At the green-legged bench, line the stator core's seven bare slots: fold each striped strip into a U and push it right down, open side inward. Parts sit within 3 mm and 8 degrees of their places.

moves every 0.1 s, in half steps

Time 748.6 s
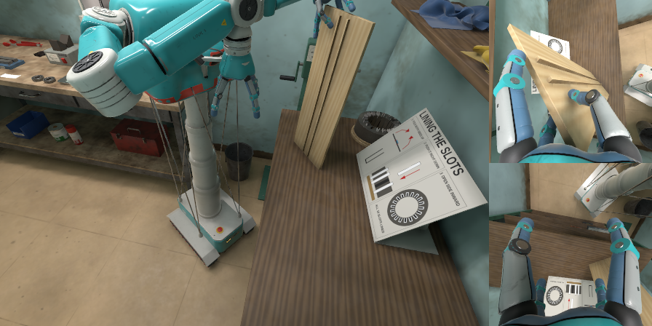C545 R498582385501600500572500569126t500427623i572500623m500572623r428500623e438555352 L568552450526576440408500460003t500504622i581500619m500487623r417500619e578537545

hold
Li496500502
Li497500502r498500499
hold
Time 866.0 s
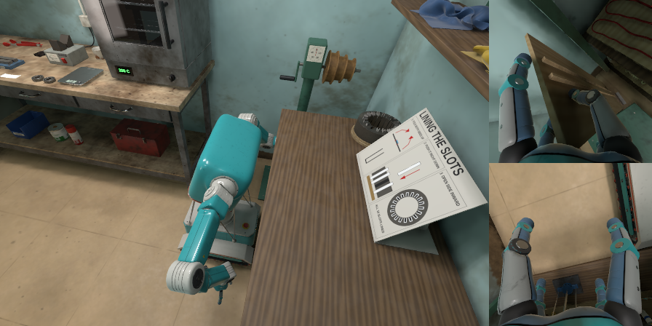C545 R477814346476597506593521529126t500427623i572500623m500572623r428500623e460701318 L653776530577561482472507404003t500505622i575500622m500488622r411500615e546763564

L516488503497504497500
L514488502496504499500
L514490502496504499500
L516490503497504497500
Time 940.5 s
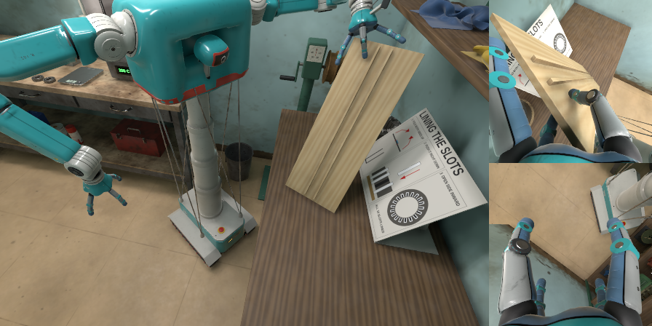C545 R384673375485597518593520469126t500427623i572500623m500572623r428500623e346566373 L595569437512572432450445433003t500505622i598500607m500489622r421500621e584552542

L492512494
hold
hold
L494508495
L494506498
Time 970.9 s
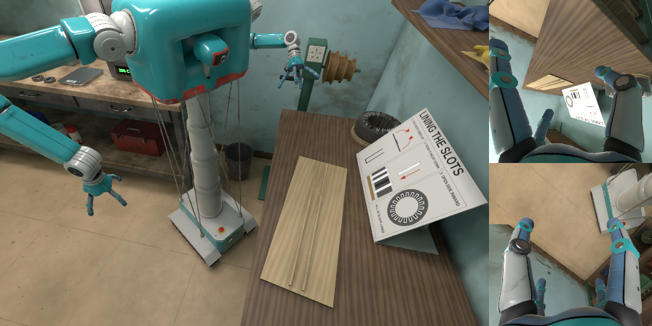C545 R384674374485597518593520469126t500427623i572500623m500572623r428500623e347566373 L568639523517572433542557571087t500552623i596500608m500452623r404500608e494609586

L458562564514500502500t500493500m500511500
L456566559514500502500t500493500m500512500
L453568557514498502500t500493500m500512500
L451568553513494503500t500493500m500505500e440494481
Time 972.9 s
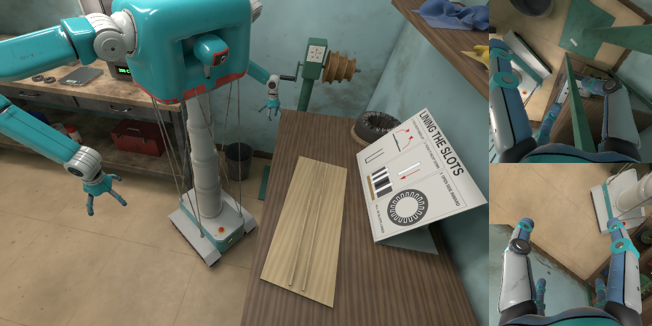C545 R384674374485597518593520469126t500427623i572500623m500572623r428500623e346566373 L549708557510599494556499583048t500531623i596500608m500470623r405500610e482619573

L498500499
hold
hold
R500502500 L500500500
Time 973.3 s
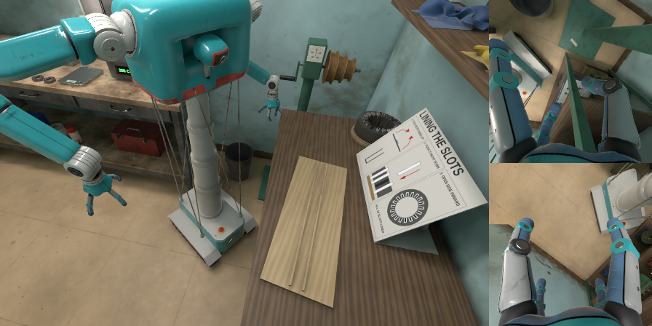C545 R384674374485597518593520469126t500427623i572500623m500572623r428500623e346566373 L548709557510599494556499583048t500531623i596500608m500470623r405500610e482619572

R500508500e500510500 L500506500e500510497
R500514500e500518500 L500514500e498518496
R500520500e500522500 L500520500e498526499
R500526500e500528500 L499526502e498530499
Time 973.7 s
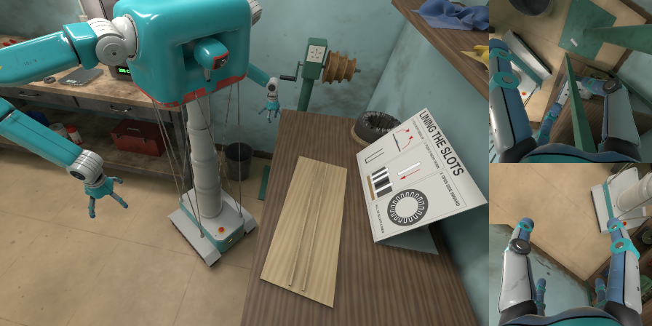C545 R384678374485597518593520469126t500427623i572500623m500572623r428500623e347569373 L548713556510599494556500583048t500531623i596500608m500470623r405500610e482622572

R500532500e500534500 L499532502e498536499
R500538500e500540500 L500538500e500542497
R500544500e500548500 L500544500e503546497
R500550500e500552500 L500550500e504548495
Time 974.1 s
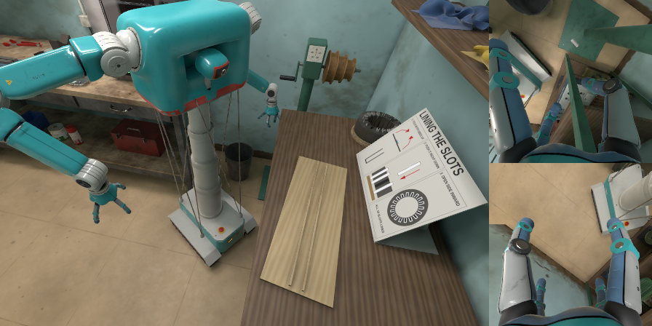C545 R384687374485597518593520469126t500427623i572500623m500572623r428500623e347578373 L548722557510599494556500583048t500531623i596500608m500470623r405500610e481631571

R500550500e500552500 L500550500e504548495
R500544500e500548500 L500544500e503546497
R500540500e500542500 L502540501e501544498
R500540500e500544500 L500540500e501544498
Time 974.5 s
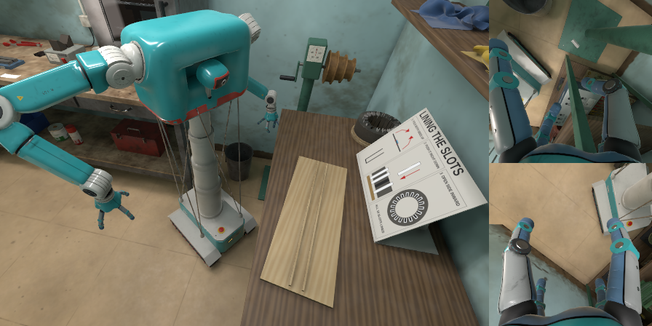C545 R384697374485597518593520469126t500427623i572500623m500572623r428500623e347588373 L548732557510599494556500583048t500531623i596500608m500470623r405500610e482641571

R500542500e500544500 L500542500e500544497
R500538500e501540498 L500538500e500542497
R500538500e501540498 L500538500e501540498
R500538500e501540498 L500538500e501540498
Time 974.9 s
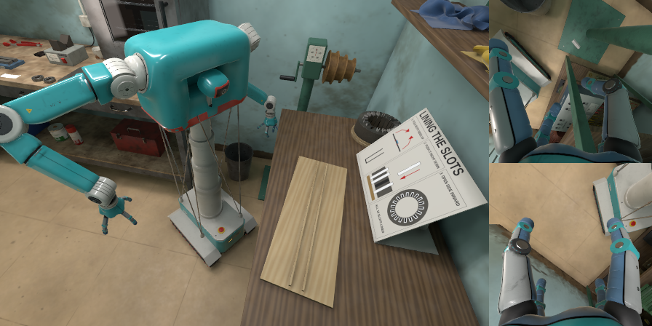C545 R384706374485597518593521469126t500427623i572500623m500572623r428500623e347597373 L548741557510599494556500583048t500531623i596500608m500470623r405500610e482650570

R500536500e501540498 L500536500e500540500
R500538500e500542500 L500538500e501542498
R500540500e501542498 L500540500e501542498
R500538500e501540498 L500538500e501542498
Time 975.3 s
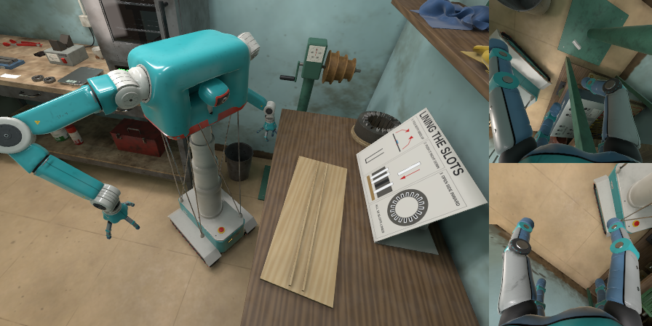C545 R384715374485597518593520469126t500427623i572500623m500572623r428500623e347606373 L548750557510599494556500583048t500531623i596500608m500470623r405500610e482658570

R500536500e501538498 L500536500e498540499
R499538502e501538498 L499538502e500540500
R499542502e501544498 L500542500e501542498
R500540500e501544498 L500542500e501542498
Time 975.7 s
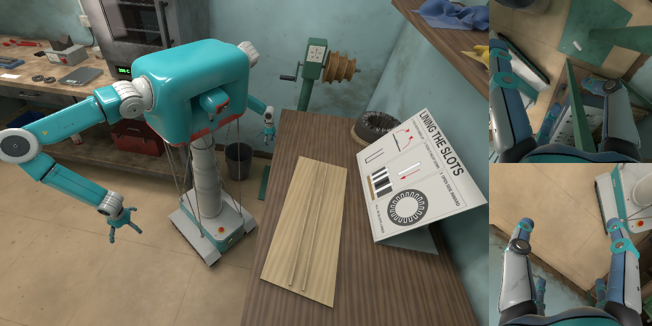C545 R384724375485597518593520469126t500427623i572500623m500572623r428500623e347614373 L548759557510599494556500583048t500531623i596500608m500470623r405500610e482667570

R500538500e503540497 L500538500e500542497
R500540500e503542497 L500540500e500542497
R500542500e503544497 L498540499e501542498
R500540500e503540497 L498538499e501540498
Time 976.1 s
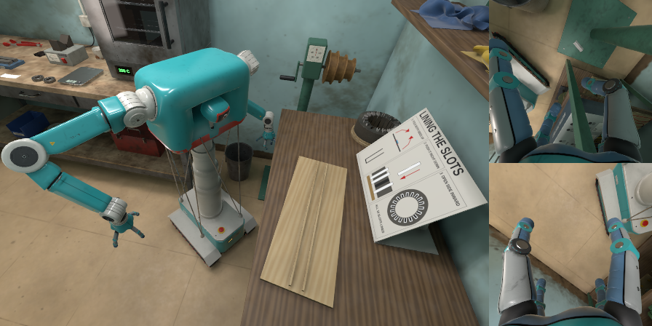C545 R384734375485597518593520469126t500427623i572500623m500572623r428500623e348623372 L548768557510599494556500583048t500531623i596500608m500470623r405500610e482676570

R500536500e503538497 L499536502e501538498
R500536500e503538497 L500536500e501538498
R500538500e503540497 L500540500e503540497
R500538500e503540497 L500538500e503540497
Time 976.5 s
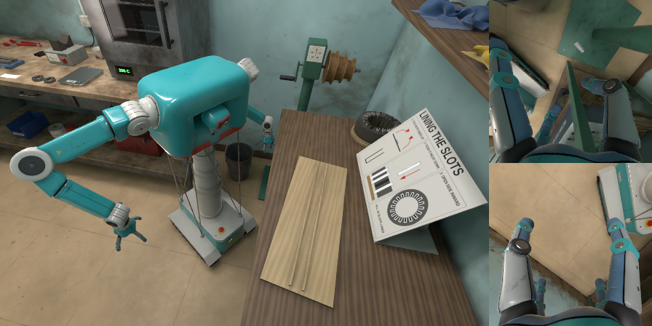C545 R384742374485597518593521469126t500427623i572500623m500572623r428500623e348631371 L548777557510599494556500583048t500531623i596500608m500470623r405500610e482684569

R500538500e503540497 L499538502502500501500e503540497
R499536502e503538497 L500536500e501538498
R500538500e503538497 L500538500e501538498
R500538500e504540495 L500538500e501538498
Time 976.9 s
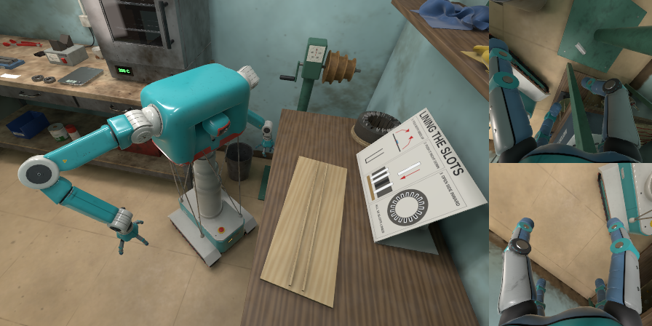C545 R383750375485597518593520469126t500427623i572500623m500572623r428500623e349639371 L548784557509599494556499583048t500531623i596500608m500470623r405500610e482693569

R500538500e504538495 L500538500e501538498
R500538500e504538495 L500538500e501538498
R500538500e504540495 L500538500e503540497
R500538500e505538494 L500538500e501540496
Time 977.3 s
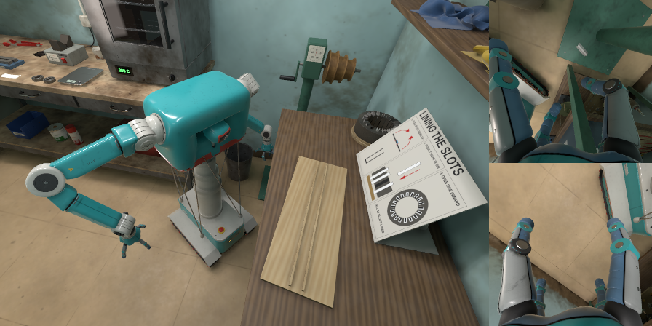C545 R384759375485597518593521469126t500427623i572500623m500572623r428500623e350647370 L548794557509599494556499583048t500531623i596500608m500470623r405500610e482701568

R500538500e505536494 L502538501e503540497
R500540500e505540494 L502540501e503540497
R500540500e505540494 L500540500e503540497
R500536500e506534492 L500536500e500538497
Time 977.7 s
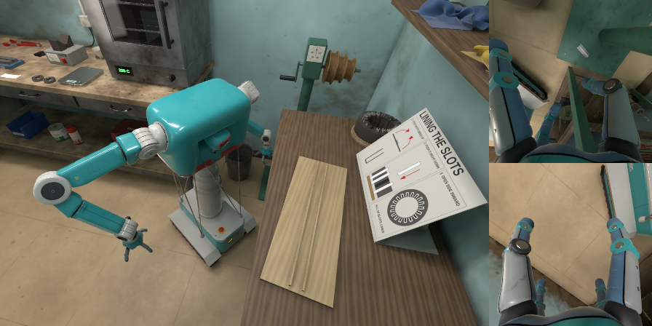C545 R384768375485597518593520469126t500427623i572500623m500572623r428500623e351655369 L548803557509599494556499583048t500531623i596500608m500470623r405500610e482710568

R500530500e508528491 L501530498e498536499
R500522500e508520491 L501524498e498530499
R501516498e505516494 L500518500e498520499
R500510500e501512498 L500510500498500499500e500512497
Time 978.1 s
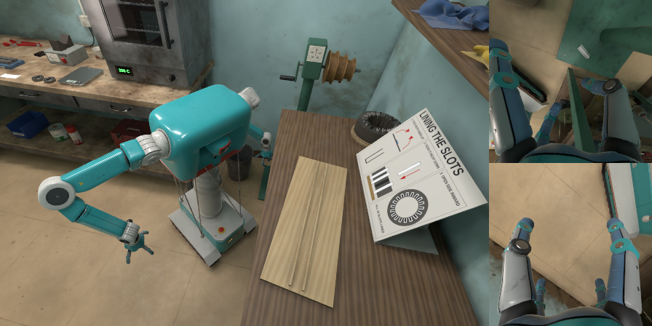C545 R384773374485597518593520469126t500427623i572500623m500572623r428500623e352660367 L548808557510599494556499583048t500531623i596500608m500470623r405500610e482716568

Le500506497
hold
hold
R500502500 L500502500
R500508500e501510498 L499508502e500510497
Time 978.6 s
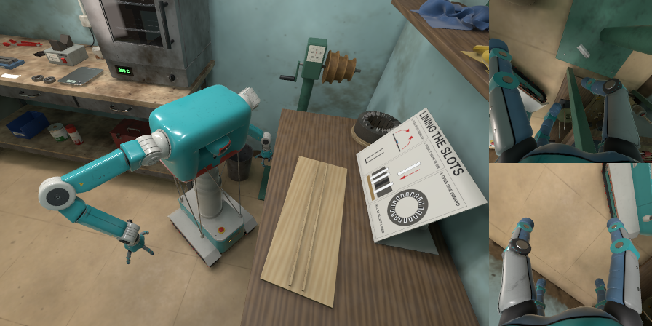C545 R384773374485597518593520469126t500427623i572500623m500572623r428500623e352661367 L548808557510599494556500583048t500531623i596500608m500470623r405500610e482717567

R499516502e504518495 L497516500e500518497
R499526502e505524494 L497526500e501526496
R499534502e505534494 L500534500e502534494
R500542500e505542494 L499542502502500501500e505540494
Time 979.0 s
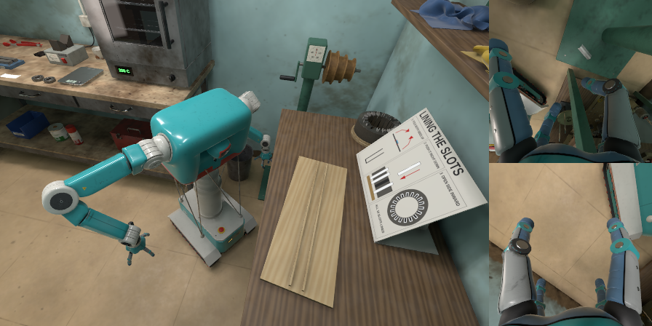C545 R383778375485597518593521469126t500427623i572500623m500572623r428500623e353666366 L548813557510599494556500583048t500531623i596500608m500470623r405500610e482722566

R500550500502500501500e505552494 L499550502e506542492
R498546499e505546494 L499546502e505540494
R499542502e506542492 L499542502e504538495
R499536502e508534491 L502536501e503536497
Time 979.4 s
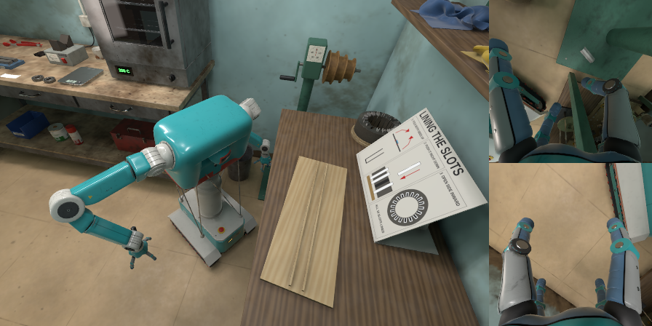C545 R383790375484597519593521469126t500427623i572500623m500572623r428500623e355676365 L548825557509599494556499583048t500531623i596500608m500470623r405500610e483730565

R500536500e509534492 L500536500e503536497
R500538500e509538492 L500538500e504538495
R500542500e509540492 L499542502e504538495
R499542502e510542491 L499542502e504538495
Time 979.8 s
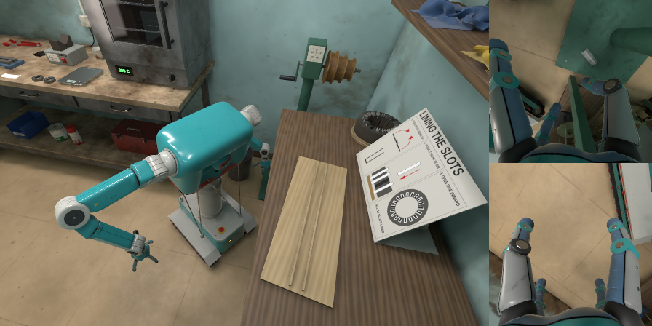C545 R383799375484597519593521470126t500427623i572500623m500572623r428500623e357683363 L548834557509599494556499583048t500531623i596500608m500470623r405500610e484738564

R500540500e512538489 L497540500e504538495
R500540500e512538489 L500540500e504538495
R500542500e510540491 L500542500e505538494
R499538502e510538491 L500540500e505536494
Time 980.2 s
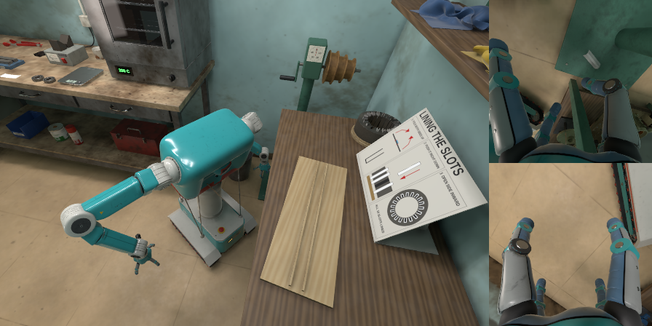C545 R383808375484597519593521470126t500427623i572500623m500572623r428500623e359692360 L548843557509599494556499583048t500531623i596500608m500470623r405500610e484746563

R500536500e510534491 L500536500e504534495
R500536500e512536489 L499536502e504536495
R500538500e513538487 L500538500e504536495
R500538500e513538487 L500538500e507536495
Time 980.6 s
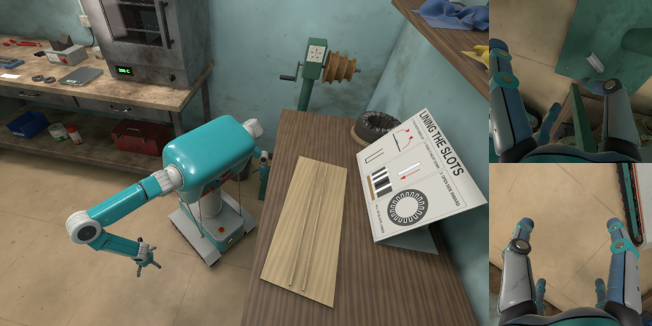C545 R383817375484597519593521470126t500427623i572500623m500572623r428500623e362699358 L547851558509599494556499583048t500531623i596500608m500470623r405500610e485754562

R500538500e512538489 L500538500e507536495
R500540500e512540489 L500540500e506538492
R500540500e512540489 L501540498e506538492
R501538498e513538487 L501538498e507536495
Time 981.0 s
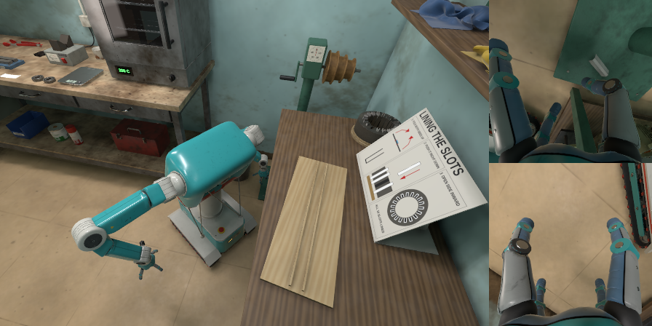C545 R383825375484597519593521470126t500427623i572500623m500572623r428500623e364707355 L547859557509599494556499583048t500531623i596500608m500470623r405500610e486761561

R500538500e514536486 L501538498e507536495
R501534498e516532484 L501534498e505534494
R501526498498500499500e518524484 L501528498e502530494
R501518498e517516486 L503520497e501524496
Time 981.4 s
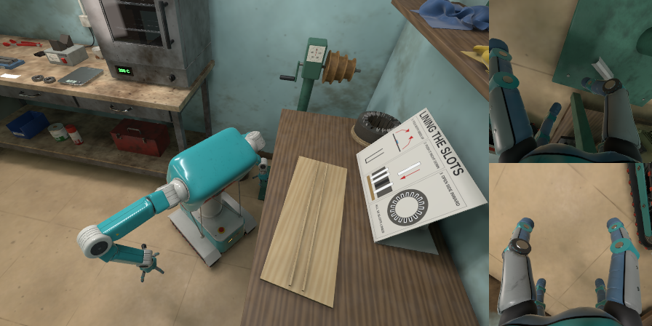C545 R384833375484597519593521470126t500427623i572500623m500572623r428500623e368714352 L548868557509599495556499583048t500531623i596500608m500470623r405500610e487768560

L504508495498500499500e501516496
R501500498
hold
hold
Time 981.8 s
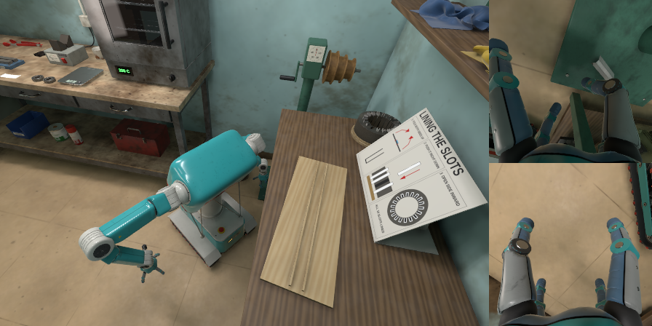C545 R384834374485597518593521470126t500427623i572500623m500572623r428500623e369715351 L549869556510599494556500583048t500531623i596500608m500470623r405500610e487770559

L499500502
hold
L512502507
L530506514
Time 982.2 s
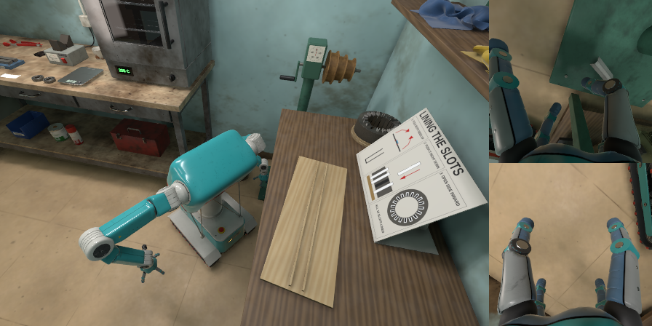C545 R384835374485597518593521470126t500427623i572500623m500572623r428500623e369715351 L549870557510599494556499583048t500531623i596500608m500470623r405500610e488770560

L542508519
L546506520
L546506520
L544508519
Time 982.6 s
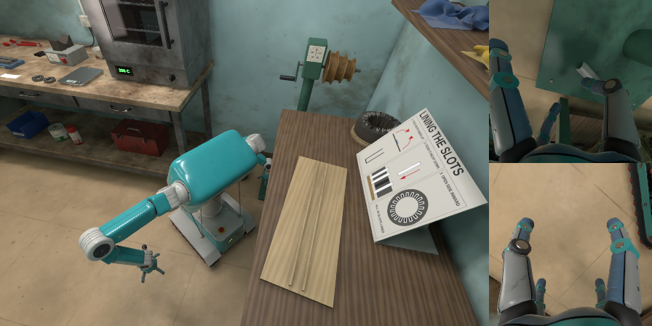C545 R384835374484597518593521469126t500427623i572500623m500572623r428500623e369715351 L560872562510599494556500583048t500531623i596500608m500470623r405500610e497773562

L539512512499500502500
L536518504
L535520498
L534520497
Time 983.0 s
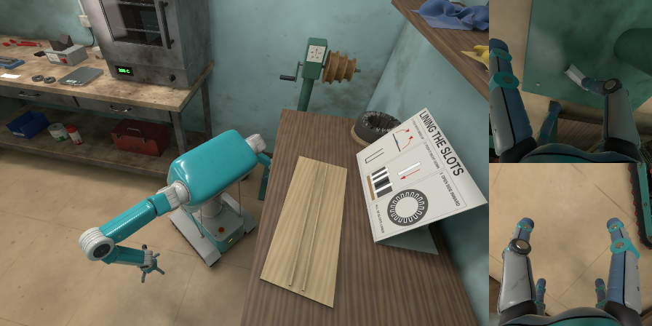C545 R384835374484597518593521469126t500427623i572500623m500572623r428500623e369715351 L568876562509599493556501583048t500531623i596500608m500470623r405500610e505777562

L524514499
hold
hold
L500498500
hold
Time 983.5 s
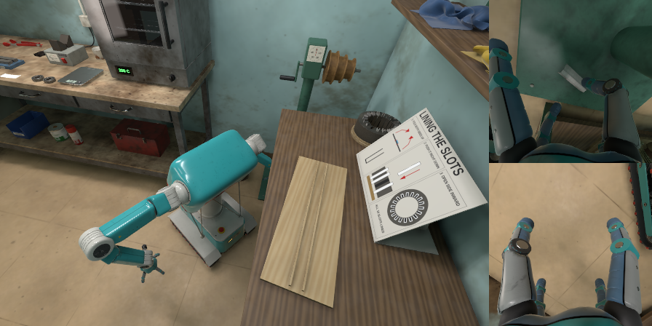C545 R384835374484597518593521469126t500427623i572500623m500572623r428500623e369715351 L570877562509599493556501583048t500531623i596500608m500470623r405500610e509778561

L500508500502502501500
L499522502505502504500
L497528503506502508500
L496530505507502511500
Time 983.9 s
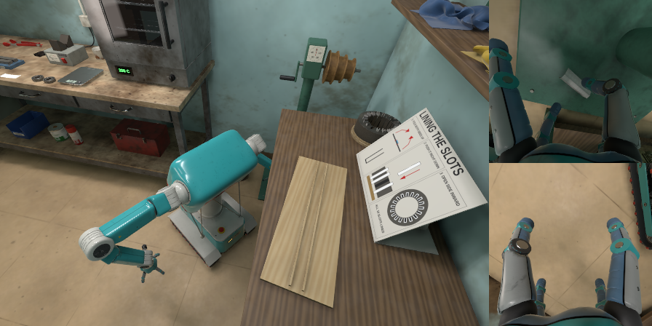C545 R384835374484597518593521469126t500427623i572500623m500572623r428500623e369715351 L570881562506600496557500582048t500531623i596500608m500470623r405500610e512780560

L497530503
L497528500
L499526502
L500526500
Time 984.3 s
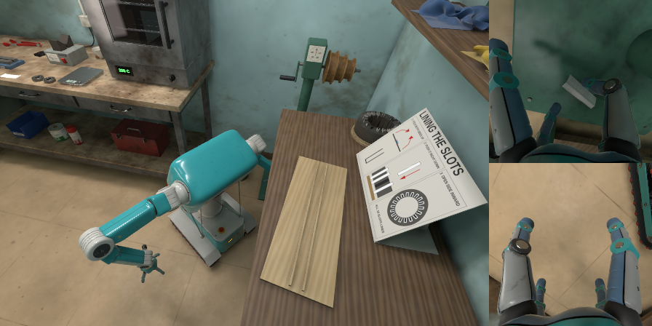C545 R384835374484597518593521469126t500427623i572500623m500572623r428500623e369715351 L569889563503600497558501582048t500531623i596500608m500470623r405500610e516784557

L500516500
L501506498
hold
hold
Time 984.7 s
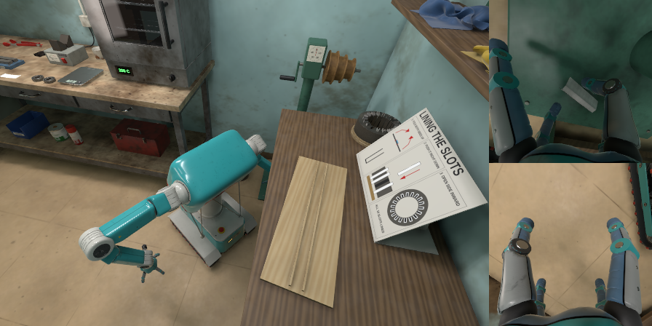C545 R384835374484597518593521469126t500427623i572500623m500572623r428500623e369715351 L569891563503600497558501582048t500531623i596500608m500470623r405500610e518785556

L498508499
L497518497
L498520499
L500516500
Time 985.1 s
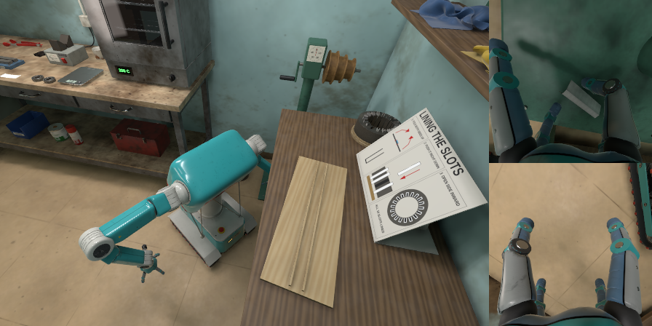C545 R384835374484597518593521469126t500427623i572500623m500572623r428500623e369715351 L569894562503600497558501582048t500531623i596500608m500470623r405500610e520786554

L500512500
L500506500
L500502500
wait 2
Lt500492500m500508500
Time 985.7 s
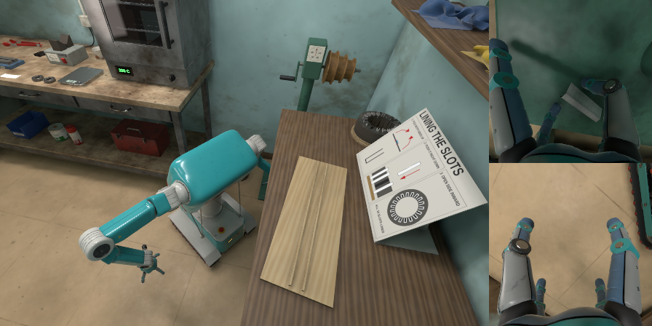C545 R384835374484597518593521470126t500427623i572500623m500572623r428500623e369715351 L569896562503600497558501582047t500530623i596500608m500469623r405500610e521787553

Lt500488500m500511500
Lt500488500m500512500
Lt500490500m500511500
Lt500497498i498500502m500505498r499500499
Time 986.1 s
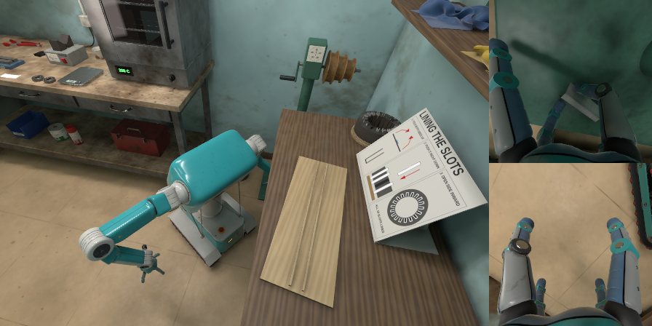C545 R384835374484597518593521470126t500427623i572500623m500572623r428500623e369715351 L569896562503600497558500582023t500517623i596500608m500481623r405500610e521787553

Lt500496498i495500504m500505498r501500501
Lt500497499i495500504m500505498r502500502
Li495500504r502500502
Li495500504m500502500
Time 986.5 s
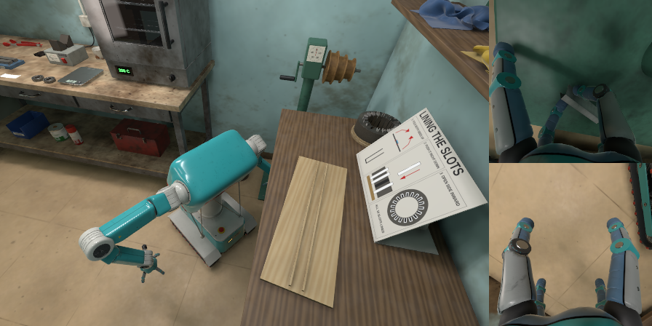C545 R384835374484597518593521469126t500427623i572500623m500572623r428500623e369715351 L569896562503600497558501582015t500514622i592500612m500486621r407500611e522787553

Lr502500501
Lt500499500i496500502m500501500
Li498500501r501500501
Lt500499500r504500503
